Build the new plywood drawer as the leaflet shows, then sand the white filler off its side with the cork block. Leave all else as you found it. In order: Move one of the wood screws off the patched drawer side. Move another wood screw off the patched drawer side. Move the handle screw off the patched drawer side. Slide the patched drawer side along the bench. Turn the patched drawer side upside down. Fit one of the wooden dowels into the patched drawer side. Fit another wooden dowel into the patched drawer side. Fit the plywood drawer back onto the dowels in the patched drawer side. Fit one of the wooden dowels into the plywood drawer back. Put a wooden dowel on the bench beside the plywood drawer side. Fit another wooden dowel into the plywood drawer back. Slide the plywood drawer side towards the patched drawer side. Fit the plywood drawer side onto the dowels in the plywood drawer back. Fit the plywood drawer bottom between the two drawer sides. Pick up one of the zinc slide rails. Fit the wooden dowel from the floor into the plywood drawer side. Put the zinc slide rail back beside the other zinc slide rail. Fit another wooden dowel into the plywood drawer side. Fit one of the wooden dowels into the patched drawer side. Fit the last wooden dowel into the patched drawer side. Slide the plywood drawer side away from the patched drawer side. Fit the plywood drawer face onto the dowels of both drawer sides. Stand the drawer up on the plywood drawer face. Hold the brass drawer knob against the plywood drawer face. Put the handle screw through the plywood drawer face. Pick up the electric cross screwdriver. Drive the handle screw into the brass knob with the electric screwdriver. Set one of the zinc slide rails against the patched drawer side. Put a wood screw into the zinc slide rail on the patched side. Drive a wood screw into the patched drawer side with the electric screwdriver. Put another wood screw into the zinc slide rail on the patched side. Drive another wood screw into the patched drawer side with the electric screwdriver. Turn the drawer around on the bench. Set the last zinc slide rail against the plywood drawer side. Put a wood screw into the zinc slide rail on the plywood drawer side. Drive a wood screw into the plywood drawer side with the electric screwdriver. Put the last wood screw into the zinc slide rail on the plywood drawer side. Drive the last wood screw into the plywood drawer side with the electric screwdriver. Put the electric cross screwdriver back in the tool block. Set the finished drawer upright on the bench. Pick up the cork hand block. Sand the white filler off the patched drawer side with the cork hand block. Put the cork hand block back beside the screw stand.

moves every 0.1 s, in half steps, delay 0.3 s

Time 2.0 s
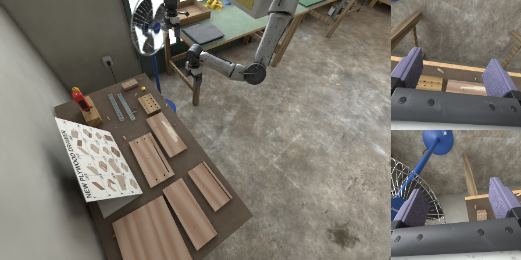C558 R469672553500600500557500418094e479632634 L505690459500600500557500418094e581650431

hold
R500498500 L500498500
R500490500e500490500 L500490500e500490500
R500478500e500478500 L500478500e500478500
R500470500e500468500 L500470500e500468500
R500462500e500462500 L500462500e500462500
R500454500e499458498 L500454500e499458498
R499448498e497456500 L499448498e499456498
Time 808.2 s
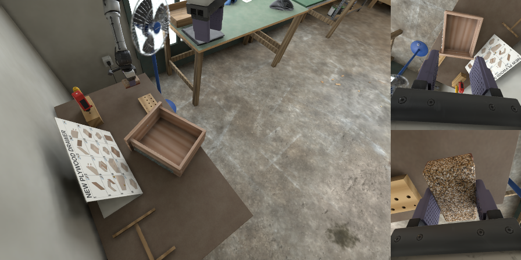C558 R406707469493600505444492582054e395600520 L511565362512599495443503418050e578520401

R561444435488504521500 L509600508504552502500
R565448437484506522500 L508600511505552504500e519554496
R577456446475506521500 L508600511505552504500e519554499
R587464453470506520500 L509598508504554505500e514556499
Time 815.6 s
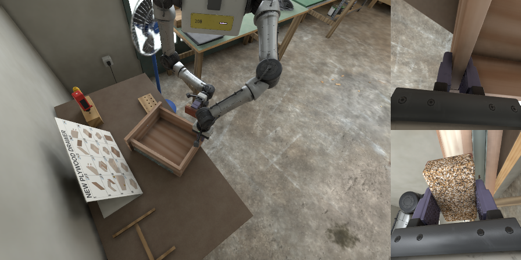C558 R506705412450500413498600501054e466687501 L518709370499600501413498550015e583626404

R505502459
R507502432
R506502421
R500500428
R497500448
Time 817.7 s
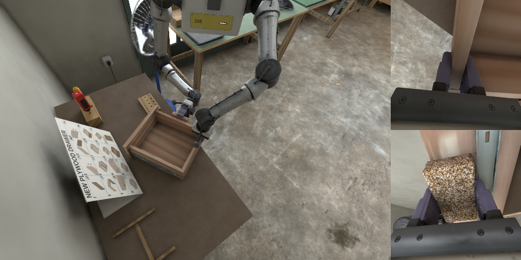C558 R488706398456500410498600501054e455686493 L517709369498600501412498547017e583626404

R441498511501500502500
R386496537500498500500
R359496551500498500500e375496562
R365496549500498500500e377486558
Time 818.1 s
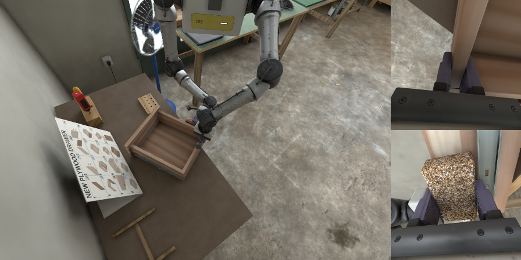C558 R508706388452500412498600501054e472686483 L519708368498600500411498546016e583626404

R398496533e408484543
R441496514
R516498478
R580500446500508500500
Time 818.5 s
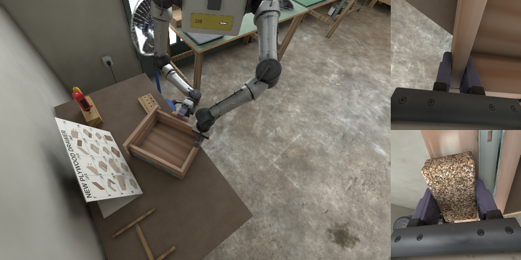C558 R485706399457500410498600501054e449685496 L517708370498600500411498546016e583626404

R618500428500510500500
R620498424499512498500
R602496433499512498500
R573496447500510500500
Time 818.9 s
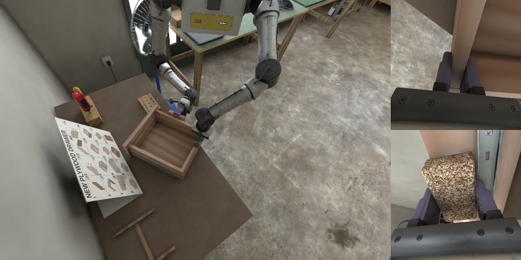C558 R486706398456500410498600501054e451685495 L517708370498600500411498546016e583626403

R494494485500504500500
R413494524500498500500
R363498551500498500500e376504561
R357498555500498500500
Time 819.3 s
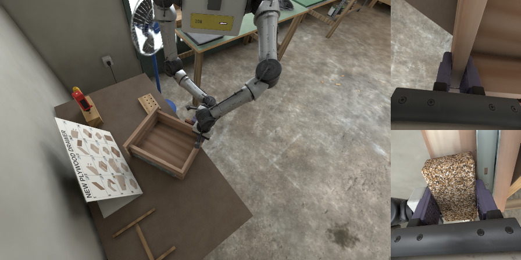C558 R509706387451500413498600501054e474685482 L518708368498600501412498547016e582626404

R365496552500498500500
R385494542500498500500
R467496502500500500500
R559500459500504500500 L505502504
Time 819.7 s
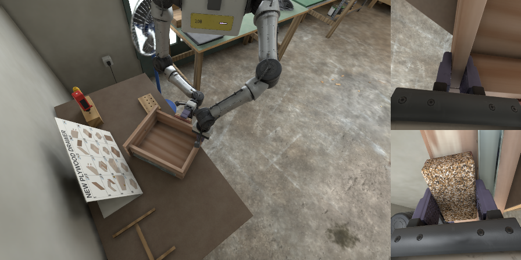C558 R489706397457500410498600501054e452686494 L517708369498600500411498546016e583626404

R617500429499508498500
R623498424499512498500
R620498427500512500500
R605498433500512500500
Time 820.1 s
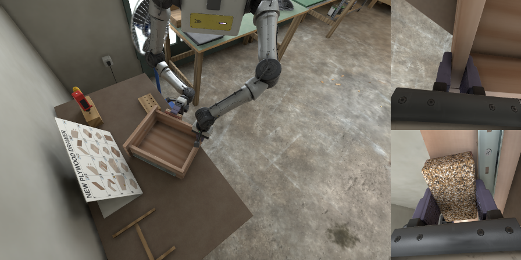C558 R479706402457500410498600501054e447685498 L517708370498600500411498546017e583625403

R536494464500506500500e544492458
R454492504500502500500
R388496537500500500500
R365498552500500500500
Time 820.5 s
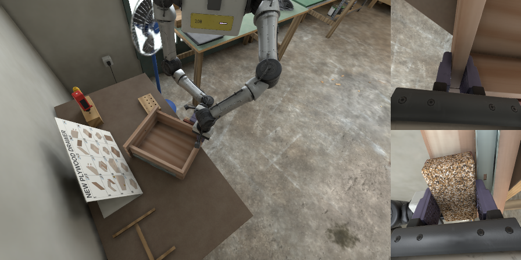C558 R508707388452500412498600501054e473685483 L518708369498600500412498547016e583626404

R362496552500498500500
R376496547500498500500
R433496520
R501498487499502498500
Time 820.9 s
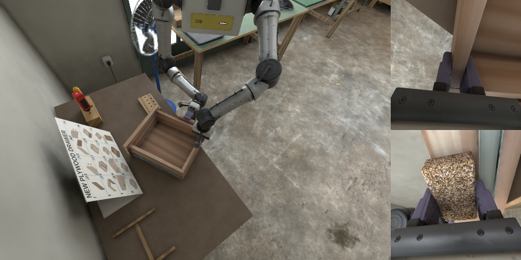C558 R494706395456500410498600501054e457686492 L518708369498600500411498546016e583626404

R567500456499506498500
R606500435500510500500e607516429
R622498426500512500500e626508415
R616496425500512500500
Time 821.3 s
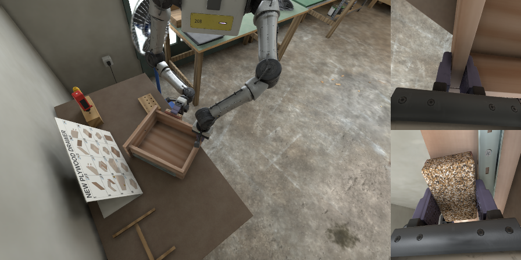C558 R480706401457500410498600501054e445684499 L517708370498600501411498546017e583626403

R593496437500510500500
R566496451500510500500
R532496466
hold
